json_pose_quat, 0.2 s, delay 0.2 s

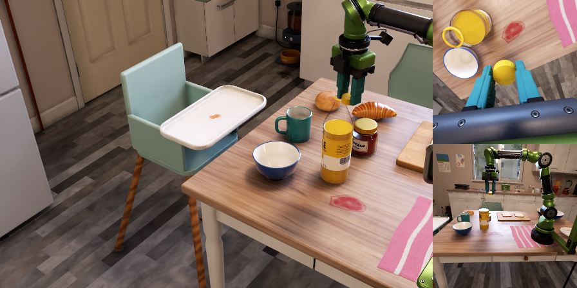R 400 -64 319, 0 0 -100, -96 30 0, 33. Camera -109 1012 990, 54 -62 -57, -77 -63 -6
{"arm": {"position": [0.400, -0.064, 0.319], "rotation": [0.000, -0.593, 0.805, 0.000], "gripper": 0.033}}

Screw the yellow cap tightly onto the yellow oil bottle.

{"arm": {"position": [0.449, -0.116, 0.332], "rotation": [-0.001, -0.692, 0.722, 0.002], "gripper": 0.000}}
